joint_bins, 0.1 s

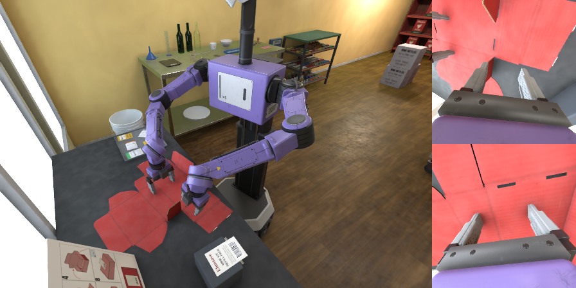R joints 69 19 95 70 -78 -97 -6, 561 -74 15, 0 0 -100, -100 6 0, 94. L joints 92 36 70 74 -44 -74 47, 589 154 90, -1 -32 -95, 6 94 -32, 64. Torso joints 765. Base. Camera 908 563 763, -60 -52 -61, -65 76 -2

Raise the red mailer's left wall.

128 128 128 128 128 128 128 255 128 135 124 139 115 128 136 173 128 128 128 128
